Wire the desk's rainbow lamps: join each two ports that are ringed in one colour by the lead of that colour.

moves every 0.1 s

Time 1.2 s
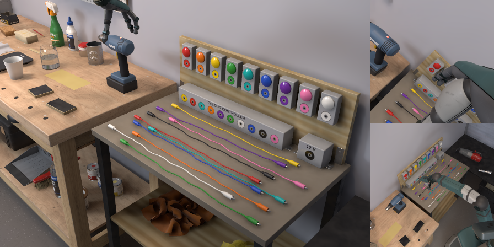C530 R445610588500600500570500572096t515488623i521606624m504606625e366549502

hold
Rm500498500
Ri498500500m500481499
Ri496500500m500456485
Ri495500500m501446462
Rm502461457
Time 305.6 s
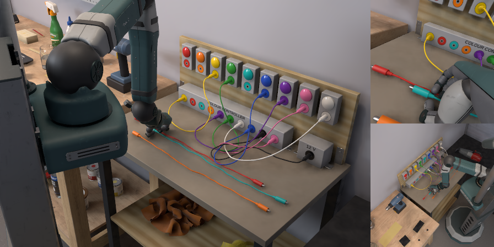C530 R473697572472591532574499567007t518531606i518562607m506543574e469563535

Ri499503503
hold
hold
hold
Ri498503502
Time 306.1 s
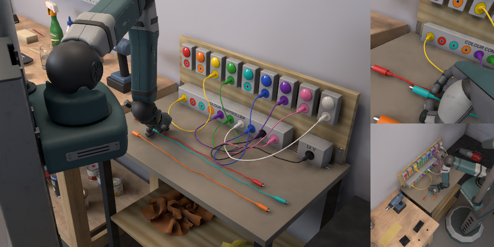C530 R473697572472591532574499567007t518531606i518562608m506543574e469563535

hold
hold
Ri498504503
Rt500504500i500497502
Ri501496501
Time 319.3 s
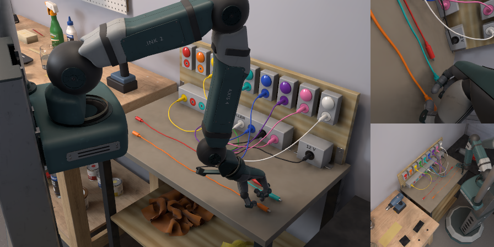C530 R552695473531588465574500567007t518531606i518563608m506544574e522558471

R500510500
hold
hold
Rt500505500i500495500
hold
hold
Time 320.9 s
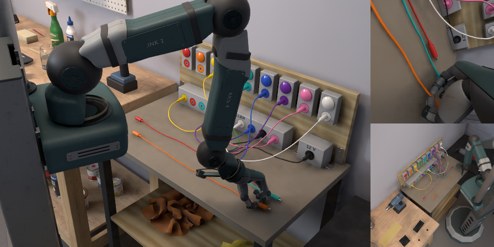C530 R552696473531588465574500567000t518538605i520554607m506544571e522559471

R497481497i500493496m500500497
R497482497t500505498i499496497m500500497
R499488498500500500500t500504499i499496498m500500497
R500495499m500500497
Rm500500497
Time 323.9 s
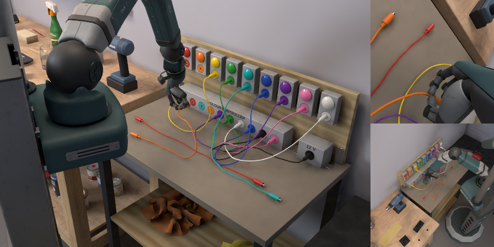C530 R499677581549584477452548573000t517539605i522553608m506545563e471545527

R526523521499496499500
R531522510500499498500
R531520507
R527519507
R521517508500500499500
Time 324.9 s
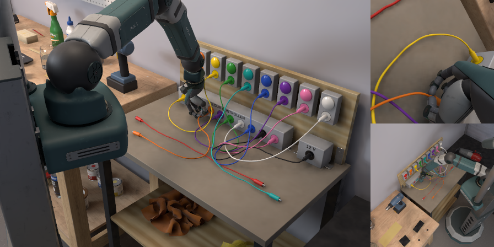C530 R516690590552582477451551571000t517539606i521554608m506545563e480566531

Ri499495497
hold
hold
R500500501501501500500
R501500503502502500500
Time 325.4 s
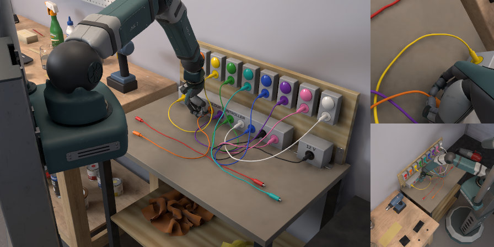C530 R516690590552582477451551571000t517538606i519554608m506545562e480565531

R502500504502502500500
R503500503
R503500503
R502499503
R501498502
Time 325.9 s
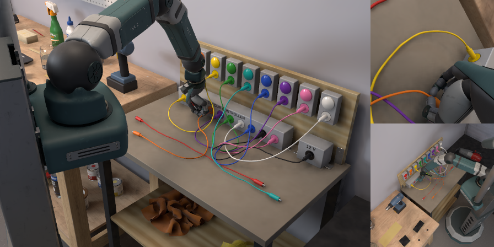C530 R517690591552582477453550573000t518538606i519554609m506545562e480567531

R501498502t501505498
R502498502t501506497i501493496
Rt501507496i501492495
Rt501508496
Rt501509495i502491494
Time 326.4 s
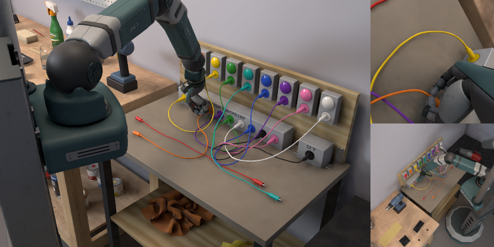C530 R517690592552582477453550573000t518538606i519554608m506545562e480567531

R501499501t501510495i502490493
R500499500
R498499498
R496500497
R496500496t501507497i499493496
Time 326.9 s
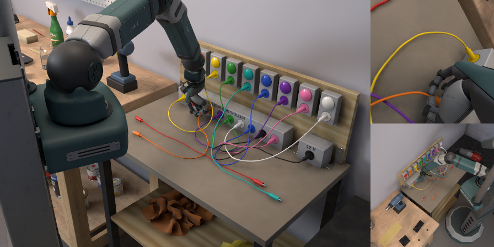C530 R517690591552582478453550573000t517539605i522553608m506545562e479566531

Rt501504499i498496498
hold
Ri499495497
hold
hold
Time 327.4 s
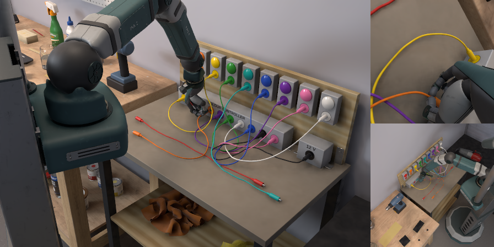C530 R516690590552582478453550573000t517538606i520554609m506545562e479565531

R500500500502502500500
R500501500504504500500
R500502500504505500500
R501501501504504500500
R502501502
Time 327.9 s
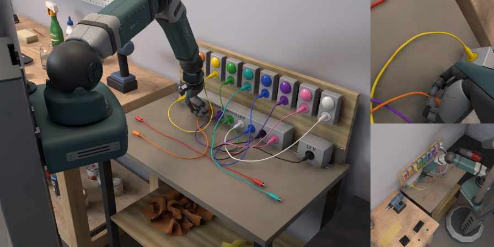C530 R516690591551583479457546578000t517538606i520554609m506545562e479564531

R502500502
R502500502500500500500
R503499502
R502498502
R502497502
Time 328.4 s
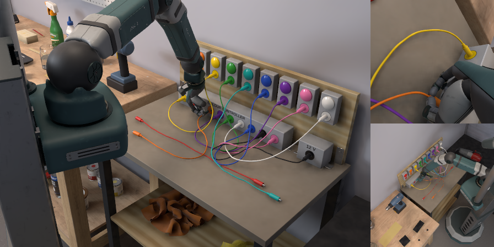C530 R517690592551583479458546578000t517538606i520554609m506545562e480565531

Rt501506497i500494496
Rt501507496i501493495
Rt501508496i501492495
Rt502509496i502491494
R501498502t502510495i503489493
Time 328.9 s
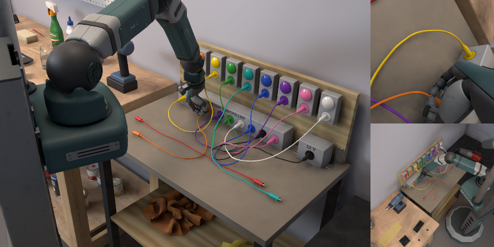C530 R517690592551583479458546578000t517538606i519554609m506545562e480565531

R500498501i502489493
R498499499
R497499497
R496500496t501509496i500491494
Rt501505498i499494496
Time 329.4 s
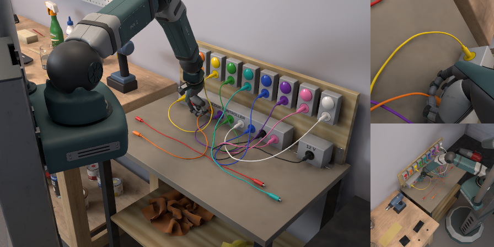C530 R516690591551583479458545578000t517539606i522553609m506545562e479564531

Rt501504498i498495497
hold
hold
hold
R501502500498502502500
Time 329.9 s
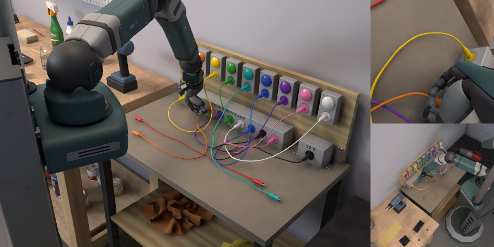C530 R516690591551583479458545578000t516538606i519554609m506545562e479564531

R502504500496504503500
R503503501496503503500
R503501502
R503500502
R503499502
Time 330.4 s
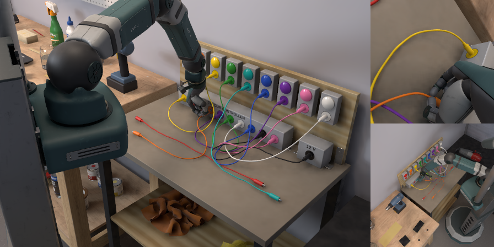C530 R517691591547584474459548578000t516538606i519554609m506545562e480567531

R502497502
R501496502
R501496502t501506497i501494496
Rt502507497i502493495
Rt502508496i502492494
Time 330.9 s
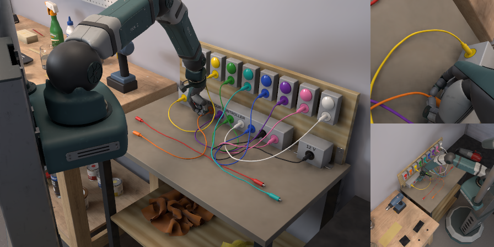C530 R517690592547584473459548578000t517538606i519554609m506545562e480567531

Rt502509496i502491494
Rt502510495i501490493
hold
R502500502t501510495
R503500504
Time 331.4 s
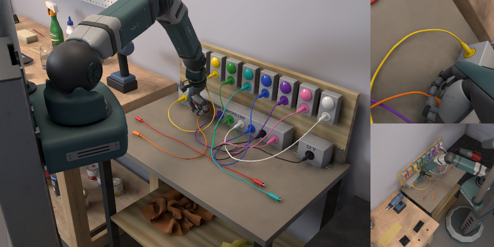C530 R517690592547584473459548578000t517538606i521553608m506545562e480567531

R504499504
R504499504
R505499505
R505499506
R506499506
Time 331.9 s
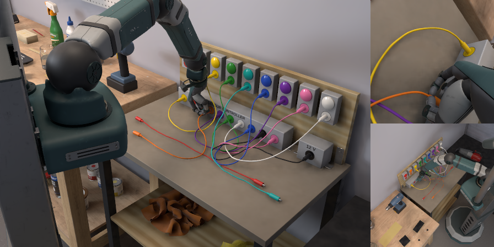C530 R518690593547584473459548578000t518538606i521553608m506545562e480568531

R506499506
R507499506
R506499506
hold
R504499505
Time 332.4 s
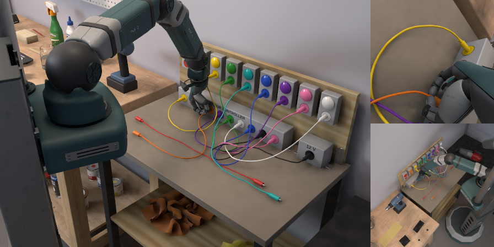C530 R519690593547584473459548577000t518538606i521554609m506545562e481570531

R502499503
R500499500
R498499499
R498499498
R498499498
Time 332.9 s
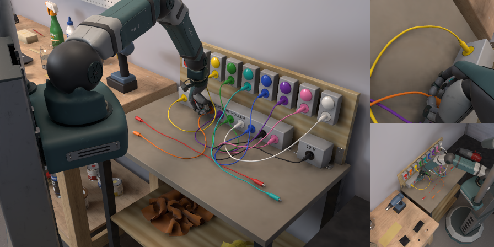C530 R519690593548584474459547578000t517539606i520554609m506545562e480568531

Rt502509496i500491494
Rt502507496i500492495
Rt503508496i501491494
Ri502491494
hold
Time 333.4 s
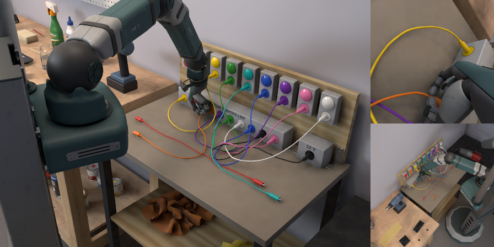C530 R519690593547584474459548578000t517539606i522553608m506545562e480568531

R499500499t502510495i499490494
hold
hold
hold
hold
Ri500490493m500500501
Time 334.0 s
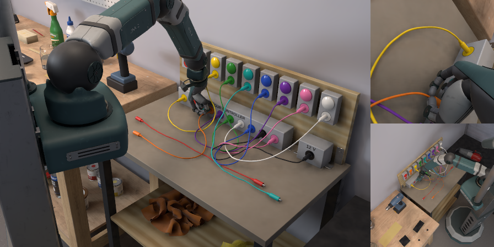C530 R518690593547584474459548578000t516539606i521553609m506545562e480568531

Rt502506496i499494495m500499503
Rt502498500i499502497m500498507
Rt503493501i499509499m500498508
Rt502492502i498510499m500500509
Rt501493501m500500503
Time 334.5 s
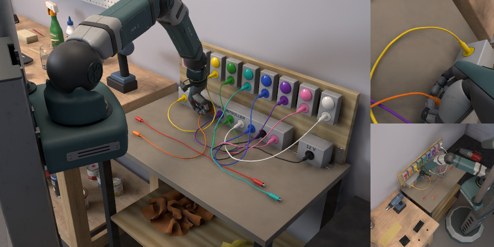C530 R518690593547584474459548578004t517533607i518561607m507543571e480568531

Rt500498500i499503501m500500502
Rt500500499m500501501
Ri500499500
hold
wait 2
R494488500
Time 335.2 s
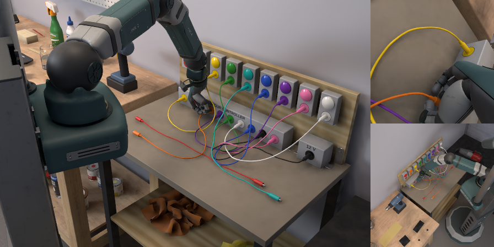C530 R518690593547584474459548578008t517531606i518563608m507544574e480568531

R487475498
R481464487502502501500
R481463473503506501500
R494473457504511501500
R509487445506515500500
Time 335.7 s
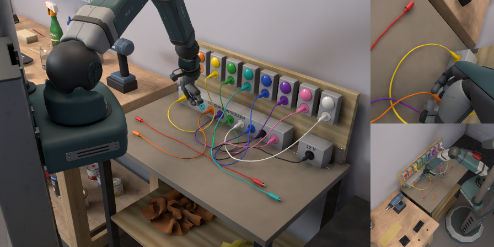C530 R512675580544586473467543584008t517531606i518563608m507544574e477547525

R517496438507518500500
R519497437507519500500
R519497437507519499500
R520497437507518499500
R522498437506519498500
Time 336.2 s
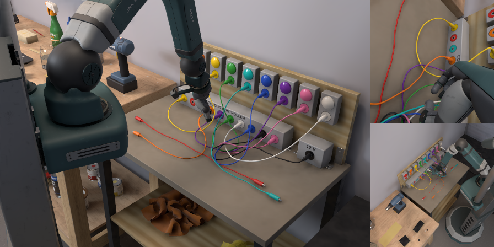C530 R521673549536589472498531595008t517531606i518563608m507544574e484535512

R524499438506519498500
R527501439506520497500
R531502440507520496500
R534503441506520495500
R536505443506520495500
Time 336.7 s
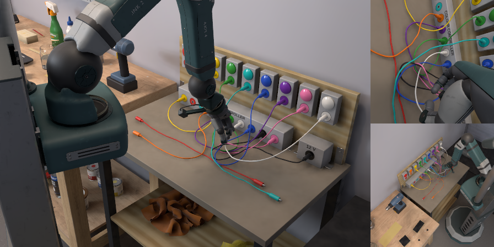C530 R535674519531590471533519592008t517531606i518563608m507544574e496533498

R539506445506521495500
R541507446506521494500
R541508446506520494500
R541510447506520494500
R537516453505517495500
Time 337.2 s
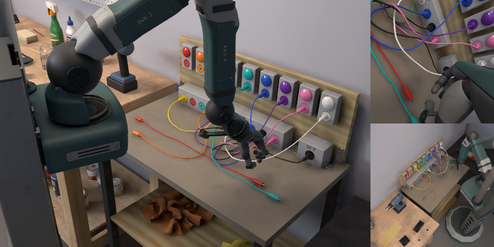C530 R554678493529591470565504576008t517531606i518563608m507544574e510539482

R531523461504514495500
R520529475502508497500
R510530487
R504520495
R502508498500500499500
